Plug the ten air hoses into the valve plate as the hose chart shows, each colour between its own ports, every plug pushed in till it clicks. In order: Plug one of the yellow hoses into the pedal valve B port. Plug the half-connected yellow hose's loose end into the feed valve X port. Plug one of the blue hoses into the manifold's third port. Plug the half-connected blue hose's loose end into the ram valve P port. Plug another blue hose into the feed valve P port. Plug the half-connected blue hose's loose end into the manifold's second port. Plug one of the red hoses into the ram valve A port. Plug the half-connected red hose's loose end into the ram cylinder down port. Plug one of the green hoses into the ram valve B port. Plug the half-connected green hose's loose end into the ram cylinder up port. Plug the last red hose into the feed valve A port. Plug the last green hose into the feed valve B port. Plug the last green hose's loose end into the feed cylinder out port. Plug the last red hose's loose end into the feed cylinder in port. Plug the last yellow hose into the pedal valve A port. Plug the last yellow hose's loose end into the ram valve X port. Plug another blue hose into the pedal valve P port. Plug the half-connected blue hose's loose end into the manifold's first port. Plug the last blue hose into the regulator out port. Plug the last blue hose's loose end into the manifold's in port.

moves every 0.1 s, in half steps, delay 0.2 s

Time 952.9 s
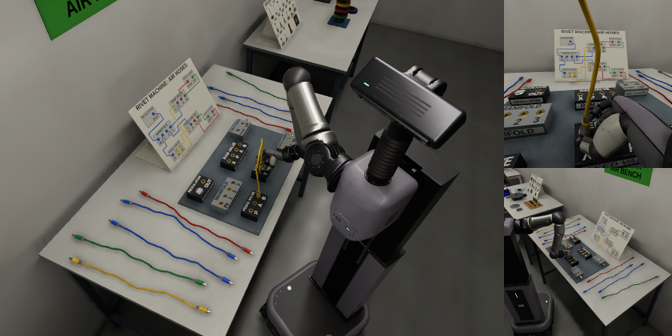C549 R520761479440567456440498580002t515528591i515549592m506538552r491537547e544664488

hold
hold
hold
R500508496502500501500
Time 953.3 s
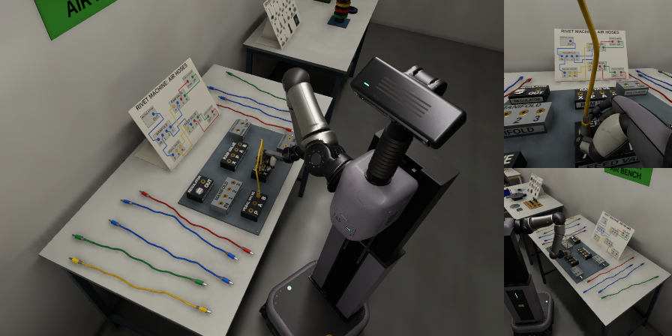C549 R520762479440567456440498580002t515528591i515549592m506538552r491537547e544664489

R500514496
R500514496502500501500
hold
hold
hold
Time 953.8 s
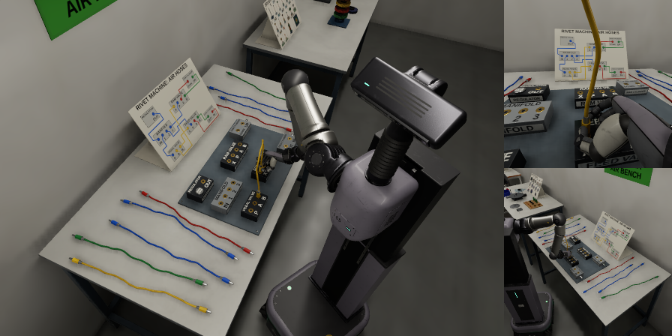C549 R520763479439567457440497580002t515528591i515549592m506538552r491537547e543667489

hold
R499510497500484500500
R499516497500470500500
R499518497501456498500
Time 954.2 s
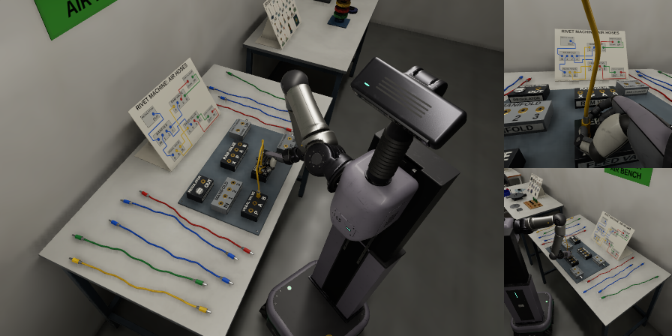C549 R520763479440567456439497579002t515528591i515549592m506538552r491537547e543667489

R499516497499452497500t501524482i506474475
R498512499499450497500
R499510497499456497500
R499508497499482497500
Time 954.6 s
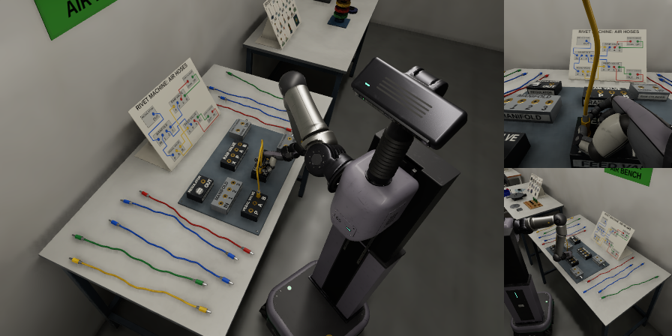C549 R520764478453567442421496561002t517528590i516549592m506538552r491537547e541668489

R502506497500512500500e495510501
R503506495500536500500
R503506495500544500500
R503504495501534498500
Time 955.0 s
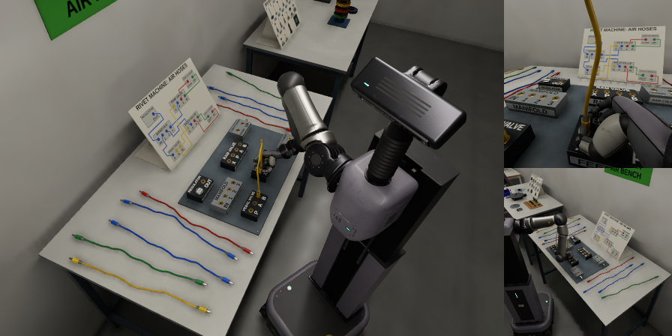C549 R520765478454566442420497560002t516528590i516549592m506538552r491537547e540668489

hold
hold
hold
hold
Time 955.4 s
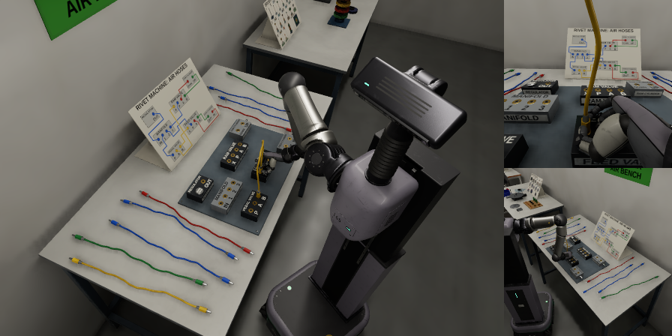C549 R520765478446567449430497571002t516528590i516549592m506538552r491537547e542669489

R500508496500514500500
R500512496500526500500
R500514496500526500500
hold
R499512497499506497500t503525482i506474478
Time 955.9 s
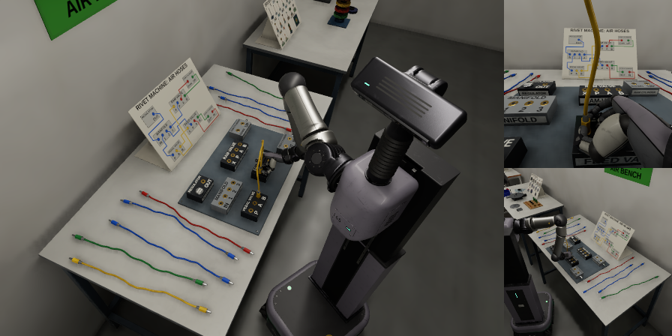C549 R520765478441566454436496576002t516529590i516549592m506538552r491537547e542670490

hold
hold
hold
R499506497500500500500t501514492i503484491
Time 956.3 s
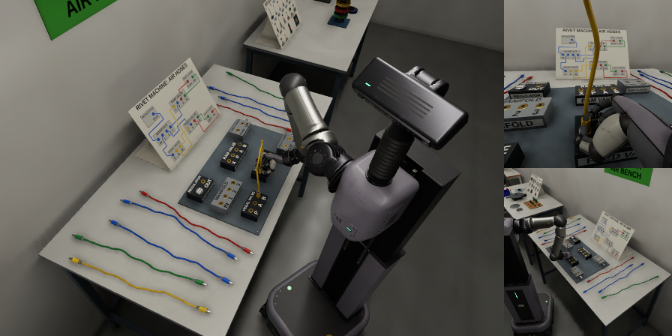C549 R520766478439567457439496579002t516529590i516550592m506538552r491537547e542670490

R499500497t499500500i500499500
R499498497t500498500i500501500
R501496498t500497500i501503500
R512494507t500496500i500504500
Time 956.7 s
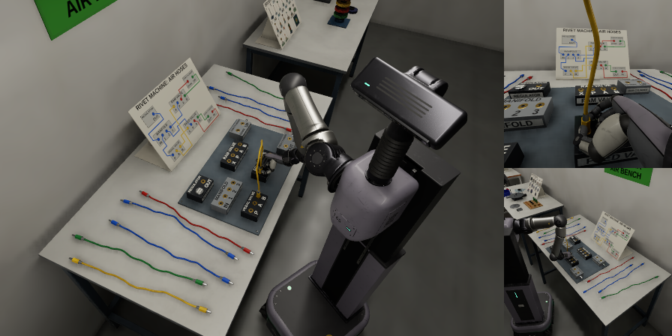C549 R520766479440567457439496579004t516527590i515550592m506538552r491537547e542670490

R523492516502500504500t499492501i499508499m500499502r500500502e491506499
R532488521511500509500t499494500m500499506r500499504
R530486520520500517500t498497500m500499507r500499504
R523486516526500520500m500500506r500499504
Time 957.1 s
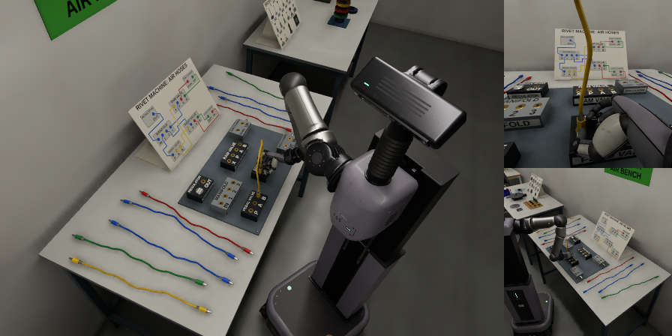C549 R523765481439567458439494579014t516520590i515557592m506537555r491536549e542670490

R517488510526500520500m500500504r500499504
R510492506519500516500r500499503
Rr500499502
Rm500500501
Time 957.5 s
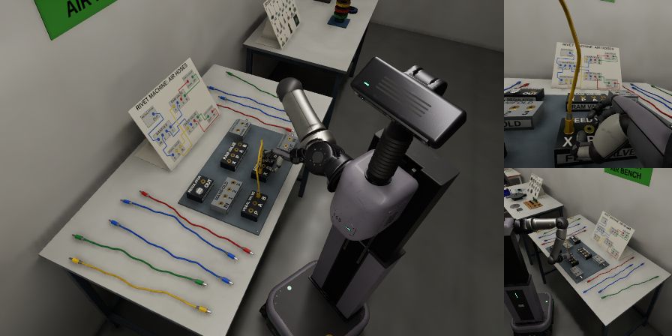C549 R526762484431564467441476577015t514520590i515559591m506536561r491534554e540676490

R499498497
Rr500500501
hold
R501488498499500497500
R500470500499498497500
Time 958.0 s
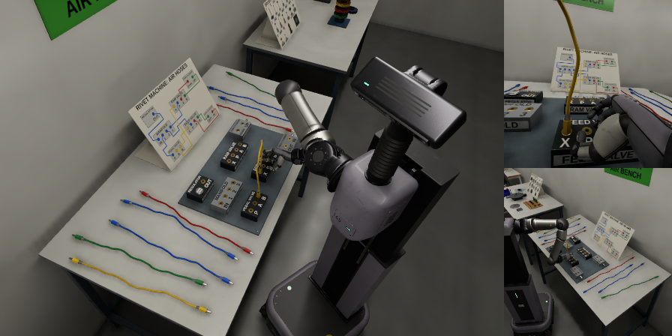C549 R526762484430564468441474577015t514520590i515559591m506536562r491534555e540677490

R501440503500494496500
R498410503500490496500
R499386506500486493500e532358454
R496370507500484493500e520350430
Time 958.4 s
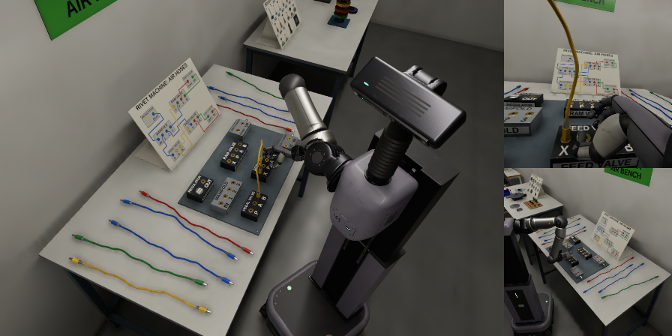C549 R526755485433566466439476575015t514520590i515559591m506536562r491534556e544666489

R496362507500482493500e491362409
R494360506500482493500e455386395
R494364506498482492500e423420390
R494372506498484492500e405454396
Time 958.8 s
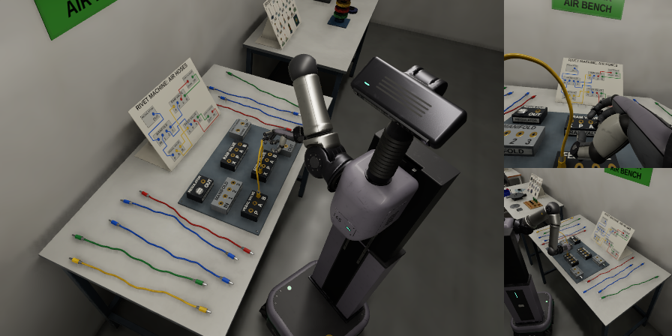C549 R526733486439568460431479569015t514520590i515559591m506536562r491534556e544642476

R494386506497486494500e416476410
R497400505499488495500e445482427
R499426502e474484450
R502454501
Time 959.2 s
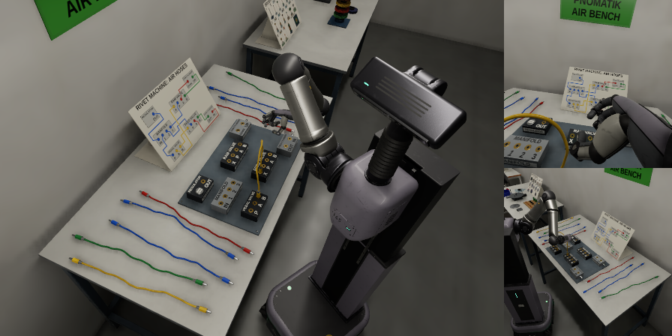C549 R525711487447571454424484563015t514520590i515559591m506536562r491534556e531635459

R501480498499498502500
hold
hold
R501500498
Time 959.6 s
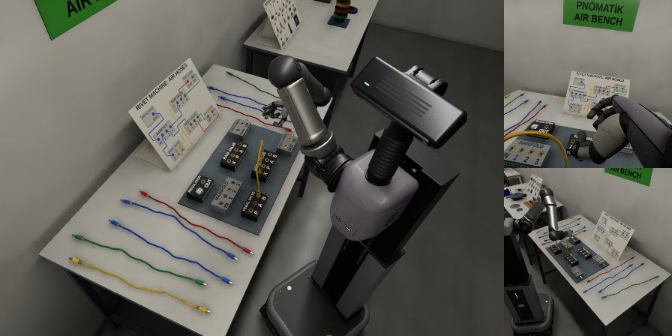C549 R526708487448571453423484562015t514520590i515559591m506536562r491534556e530634456

B499500500
B491499500
B477497500
B461495501
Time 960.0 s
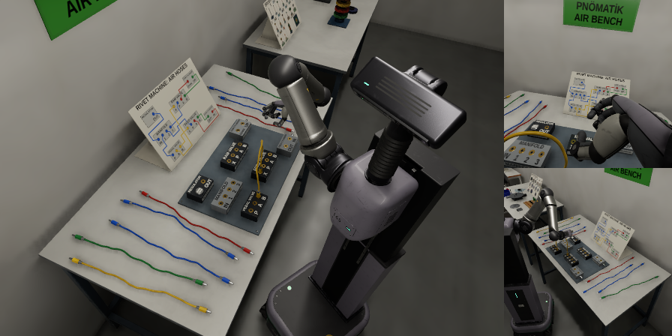C549 R526708488448571453423484562015t514520590i515559591m506536562r491534556e531634457

B449494501
B444493501
R504498500 B446494500
B455495500
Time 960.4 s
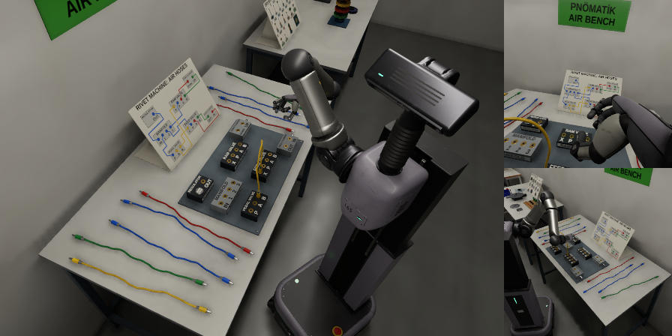C549 R543708503447571452423484562015t514520590i515559591m506536562r491534556e545634470

B469496500
B485498501
hold
hold
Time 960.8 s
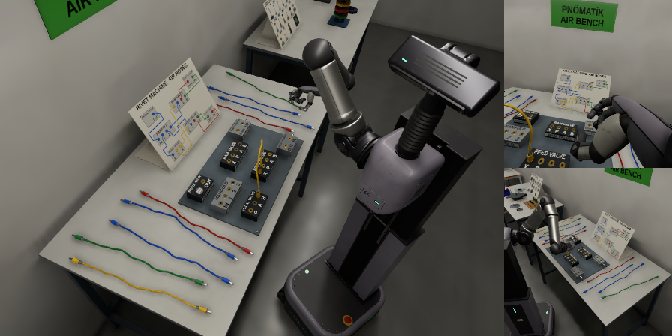C549 R552708511447570452423484561015t514520590i515559591m506536562r491534556e555634479

hold
hold
hold
hold
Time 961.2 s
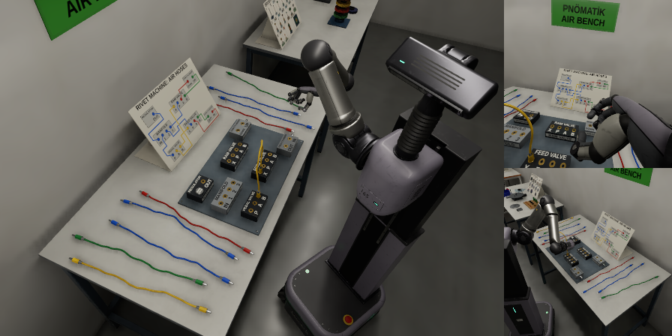C549 R551708510448571452423484561015t514520590i515559591m506536562r491534556e555634479

hold
hold
hold
hold
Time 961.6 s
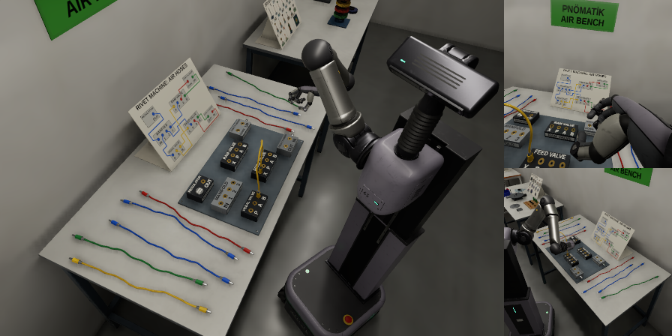C549 R551708510448571453423484561015t514520590i515559591m506536562r491534556e555634479

R515492511495506497500
R533486524490512494500
R557486540479520488500e507516532
R578492550473526482500e510526547
R592504553466528478500e511536560
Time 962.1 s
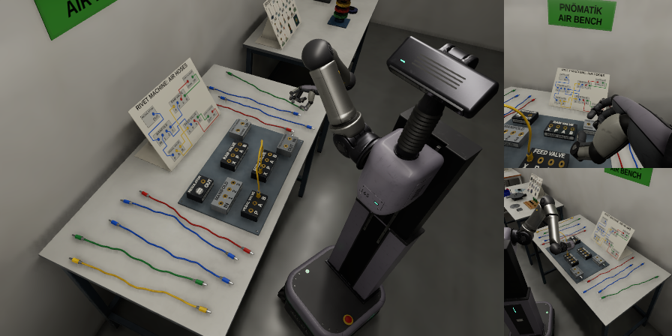C549 R555706514447570452426489566015t514520590i515559591m506536562r491534556e556634481

R599516548464530474500e516542567
R602526536461530472500e530536564
R603536525460528470500e540530558
R600542514458526469500e545528554
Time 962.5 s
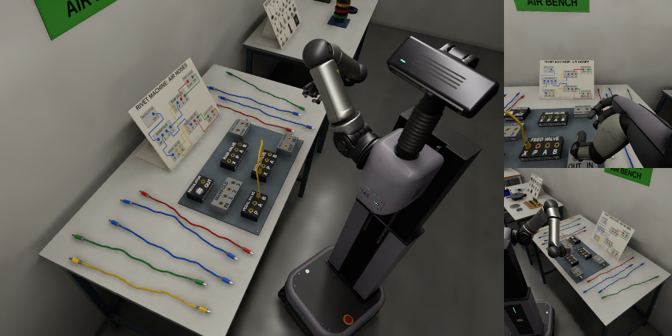C549 R571708522448567447438513577015t514520590i515559591m506536562r491534556e558641491

R598548506456524468500e548526549
R596552498456524465500e540532546
R593554492455522462500
R589556482456518460500
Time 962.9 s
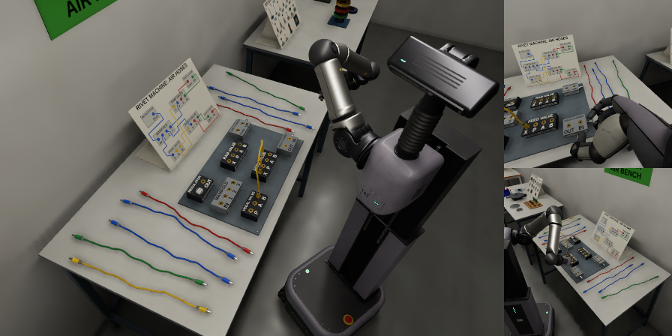C549 R587715524451561438455543578015t514520590i515559591m506536562r491534556e566645500

R585556478454516459500
R581558473455514458500
R580556470456512456500
R576556465456508452500
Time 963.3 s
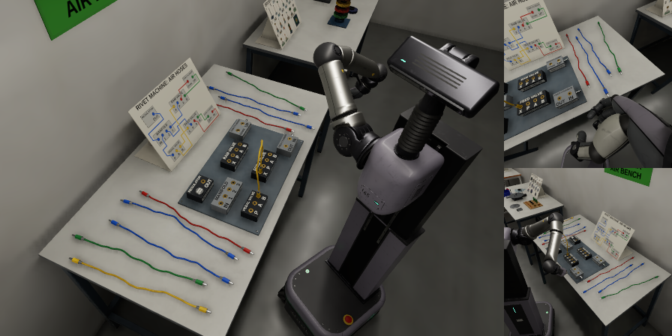C549 R602724521456554428475570567015t514520590i515559591m506536562r491534556e570654507

R572554463457506450500
R568552463457502447500
R564552466459498446500
R558550471461494443500
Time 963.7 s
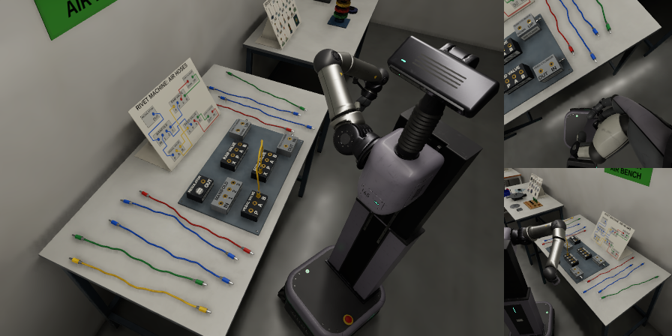C549 R615733516466545417500588547015t514520590i515559591m506536562r491534556e571663512

R554550476463490439500
R543548486468484435500
R534548494474478434500
R517548510484472433500
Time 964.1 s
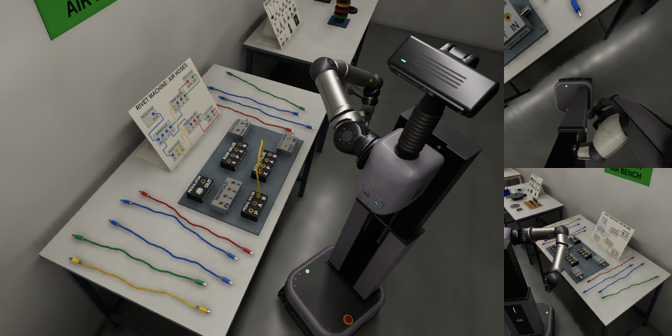C549 R624740512480535408525592530015t514520590i515559591m506536562r491534556e569673514

R505548524490468434500
R487544539501464438500
R470542552510460443500e409604445
R454538563519460451500e409608429
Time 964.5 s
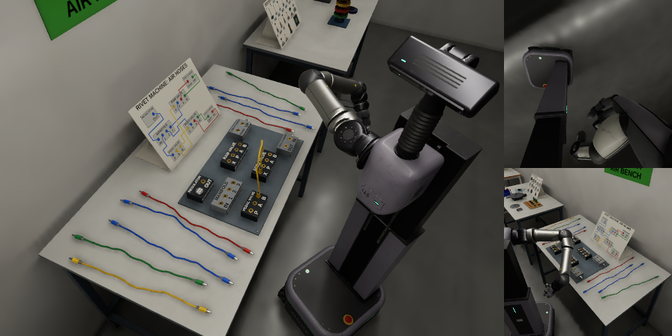C549 R628748514507528404555579527015t514520590i515559591m506536562r491534556e557686510

R439536569524460459500
R428530572531462467500
R420526574536464474500
R413522574539466481500
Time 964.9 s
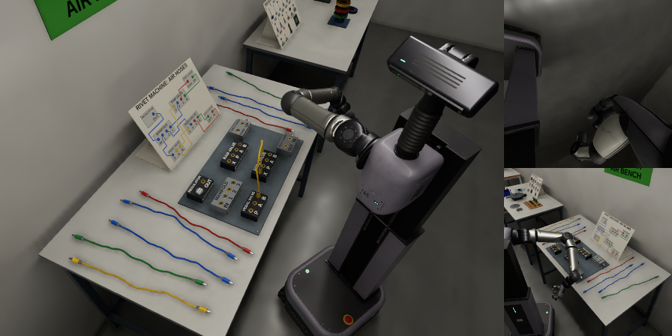C549 R621755525537531412566558548015t514520590i515559591m506536562r491534556e543703498

R408516574543470486500
R405512572544472491500
R403506571547474495500
R402502568548478500500e481526454
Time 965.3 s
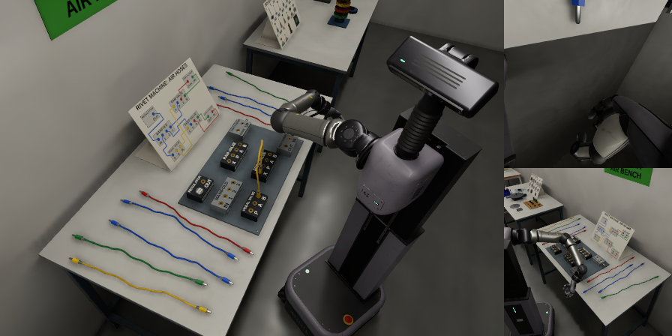C549 R608759539556544430560537571015t514520590i515559591m506536562r491534556e536710488

R407498564548480505500
R417498556544484507500
R429500547539486509500
R444504537532490509500
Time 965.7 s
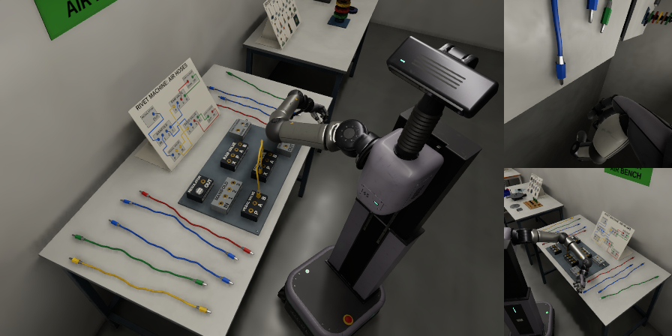C549 R590760552564562455549513586015t514520590i515559591m506536562r491534556e533714480

R459508527524492507500
R477506516516496505500
hold
hold
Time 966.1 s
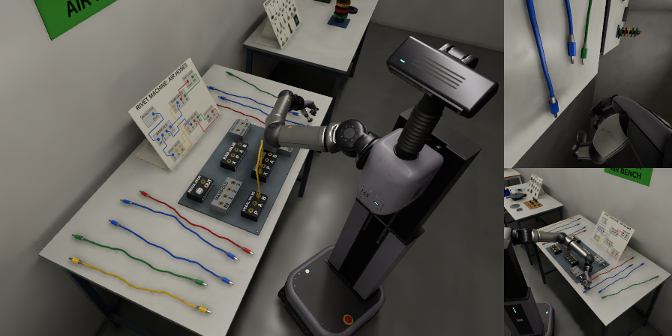C549 R583761558564570467544502590015t514520590i515559591m506536562r491534556e532715478

hold
hold
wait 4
R502520497
R501542498502498501500
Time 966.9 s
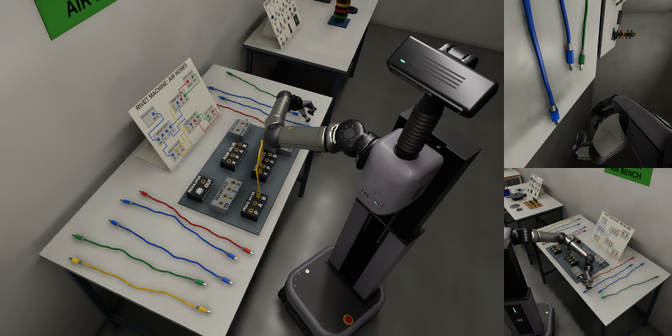C549 R582762559563571469544500590015t514520590i515559591m506536562r491534556e532715478

R499558497501496503500
R498558499e516528500
R499552497
R501546498500498500500
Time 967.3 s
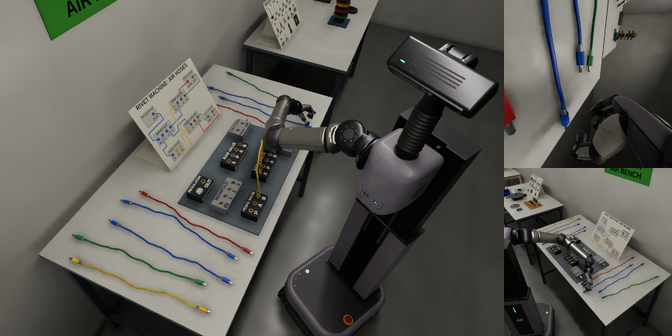C549 R581771559563572470542500591015t514520590i515559591m506536562r491534556e534718478

R501536498
R501528498
R501516498
hold
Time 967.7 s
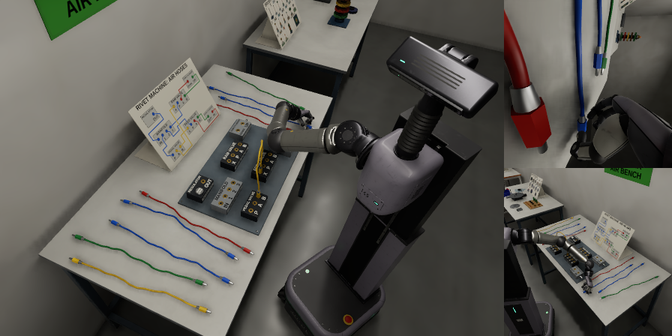C549 R582777559563571471542500591015t514520590i515559591m506536562r491534556e536722479

R499502497t500500501
Ri499500501
hold
Rt500499501
R500500496t501505500i501495500
R500496496
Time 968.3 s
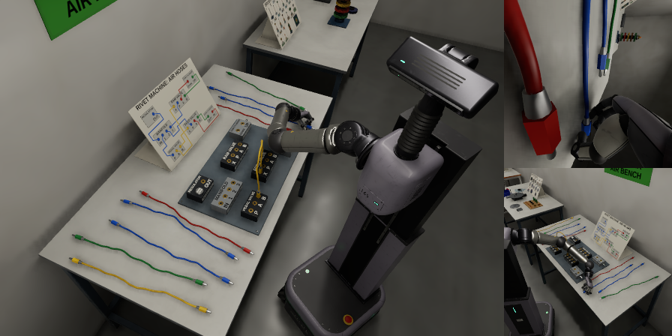C549 R582777559563572471542500591014t514520590i514558592m506536562r491534556e537722479

Ri501495500
Ri501495500
R501496498t500501500i500495500
Rt500501500i500495500
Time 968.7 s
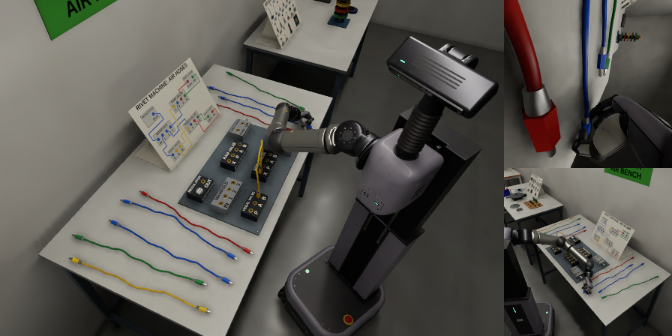C549 R582777559563572471542500591007t514525590i515553592m506536562r491534556e536722478

Ri500499500
Rt501509496i502491495m500500499r500500499
Rt502519489i504483487m500500497r500500497
Rt504525483i506477481
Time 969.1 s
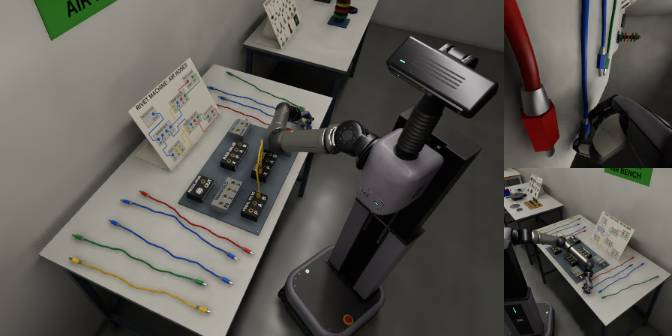C549 R582777559563572471542500591004t514526590i515550591m506536562r491534555e536722478

Ri505479482m500500497r500500498
Rt503522487i505480486m500500497r500500498
Rt501517491i504483490r500500498
Rt500513493i503486492m500500497r500500498
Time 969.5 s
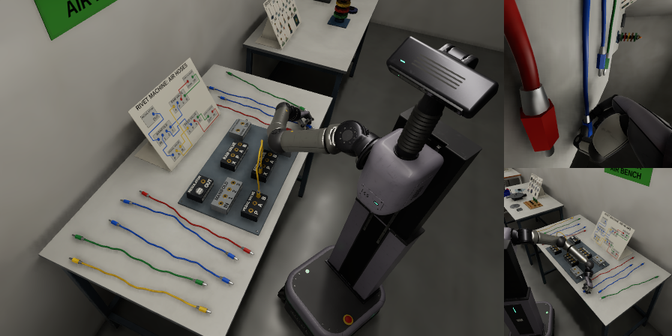C549 R582777559563572471542500591001t516529589i515548591m506536558r491534552e536722478

Rt499511494i502488493r500500498
Rm500500497r500500498
hold
Rt501512493i500487491m500501498r500501498
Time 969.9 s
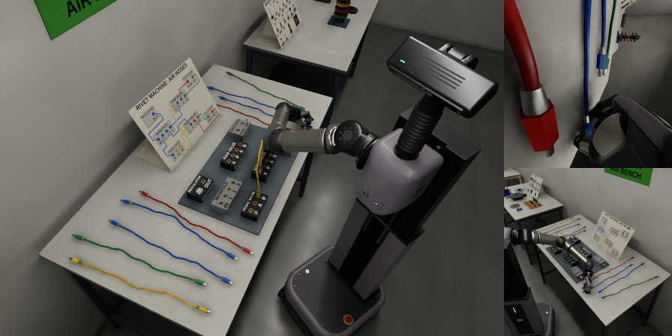C549 R582777559563572471542500591001t515529589i518548592m506536554r491534549e536722479

Rt502514493i500485490
Rt503516491i501483488
Rt503511495i501487492m500501499r500501499
Ri502488492
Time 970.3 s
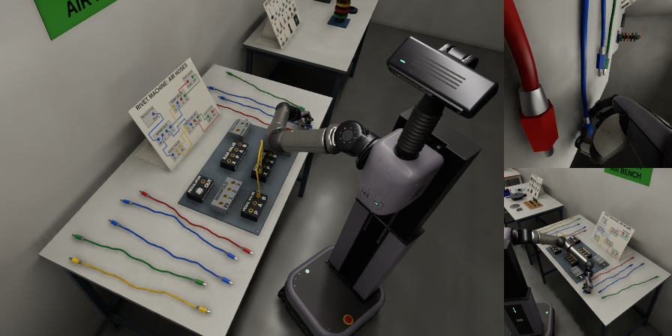C549 R582777559563572471542500591002t514529589i516548592m506537553r491535548e536722478

Rr500501499
hold
hold
hold
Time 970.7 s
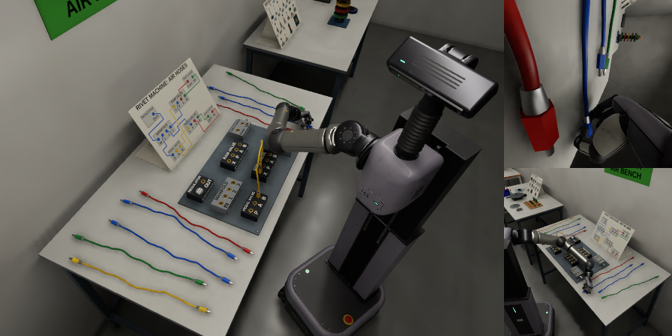C549 R582777559563572471542500591002t515528590i515548591m506538552r491536547e536722478

R501494498
R501478498
R501458498499500502500
R499436497489500507500
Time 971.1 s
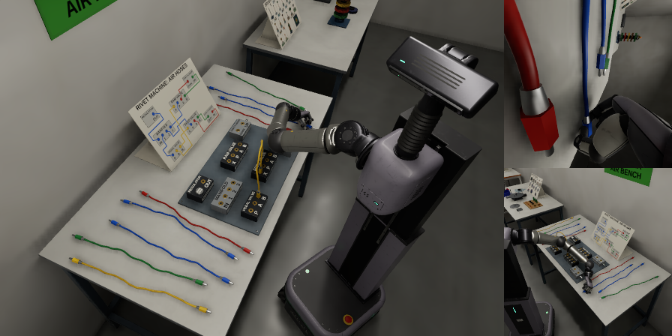C549 R582776559563572471542500591002t516528590i515548591m506538552r491536547e536721478

R499422497478498515500
R501422498462496522500e490424545
R503432499452496527500t501513494i503487492
R502442501444494528500t500511495i502488493
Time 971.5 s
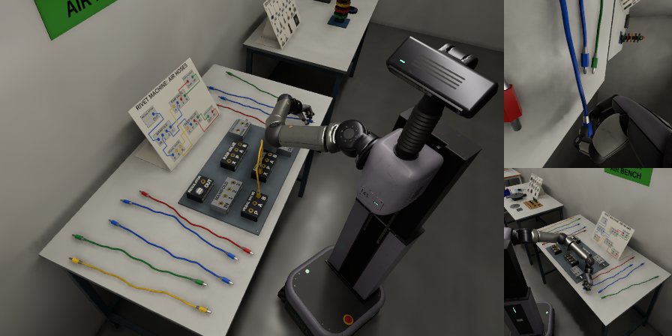C549 R581764558558572461540516590002t516528590i515548591m506538552r491536547e533712481

R500448500442494529500t501513494i503487492
R500450500440494528500t500512494
R499450497440496528500t501514493i502486490
R499446497438496527500t502517491i504483488
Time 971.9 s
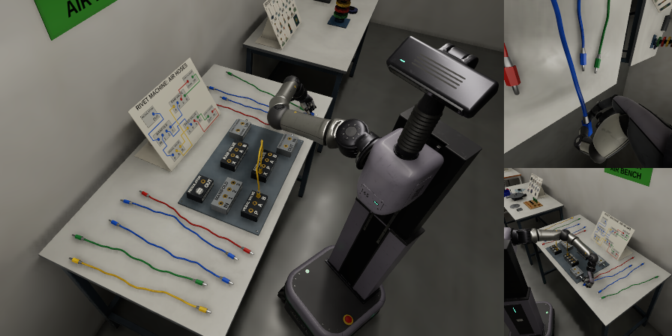C549 R581755558548564440531551580002t515528590i515548591m506538552r491536547e537700493

R498440496441494526500t502519489i504481486
R496420495450492522500t503521487i505480484
R494402494462490517500t503523485i506478481
R491380492478490510500t503524483i506477479
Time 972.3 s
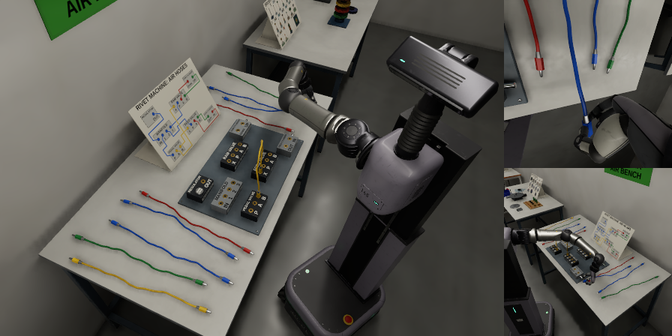C549 R580746558543550425521576562002t515528589i516548591m506538552r491536547e547692504

R488368488492492507500t502524484
R483360485498494503500
R479364481501496503500
R480392479
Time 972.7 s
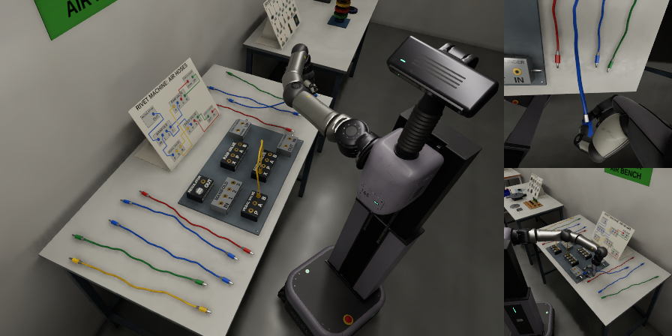C549 R579725557545545423514582556001t516529589i515548591m506538552r491536547e548690505

R483426478499502502500
R486452480499506502500
R488464481t502522486i506478481
R488466481500506500500t501518490i505480485
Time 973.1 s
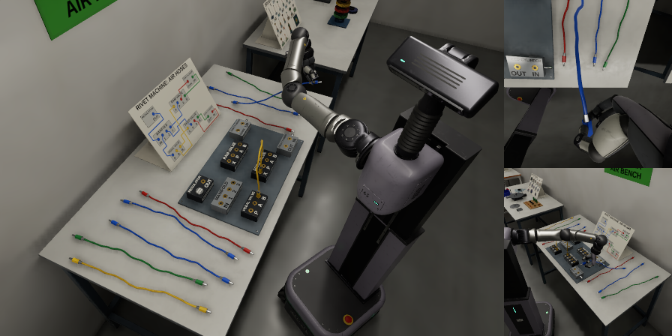C549 R575711554545545423513582556001t516529589i515548591m506538552r491536547e547689504

R489466480500506500500t500514493i504484489m500500499r500501499
R486462476500510500500t499509496i503487492
R477456464500516500500e477440475
R469450450500524500500t499510495m500500501e470426464
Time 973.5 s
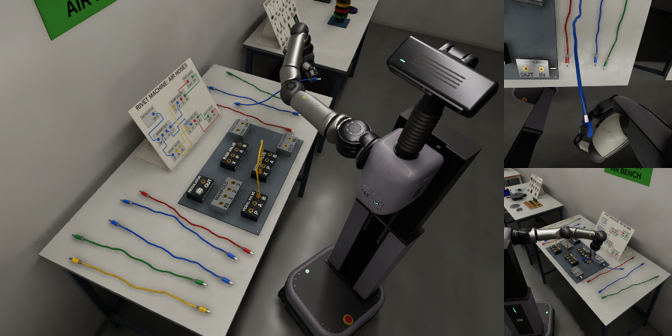C549 R573705551542545421515582555002t516529590i515548592m506538551r491537546e545685502

R460448433500532500500e464422451
R454452420502538501500r500499501e461424440
R447466412501542503500t500512494i503486490e460432433
R445480408499546502500t501515492i504484488e463440428
